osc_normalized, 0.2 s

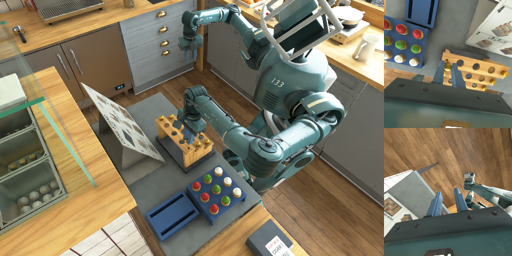R 332 -394 218, 1 0 -100, -100 -7 -1, 29. L 460 89 205, 17 7 -98, 41 -91 0, 17. Base. Camera 574 653 966, -14 -62 -77, -97 24 -1

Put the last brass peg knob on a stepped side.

[0.000, 0.000, 0.000, 0.000, 0.000, 0.000, 0.47, -0.001, -0.001, -0.044, 0.000, 0.000, 0.000, 1.00, 0.000, 0.000, 0.000]
